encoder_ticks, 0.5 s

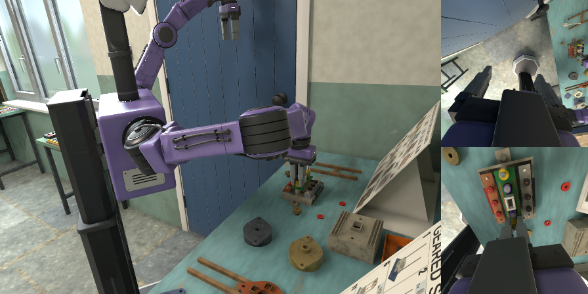R joints 111 48 63 103 -51 -91 42, 505 -214 70, 0 0 -100, 57 -82 0, 13. L joints 153 6 1 35 66 -162 68, 509 300 503, 0 0 -100, 0 -100 0, 94. Torso joints 671. Base. Camera 25 -925 543, 29 88 -37, 94 -34 -8
3316,2597,2760,3220,1464,1011,2527,13,3790,2113,2063,2449,2799,204,2822,94,671,0,0,2048

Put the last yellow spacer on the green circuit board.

3310,2595,2757,3218,1456,1019,2524,0,3790,2113,2063,2449,2800,203,2822,94,671,0,0,2048
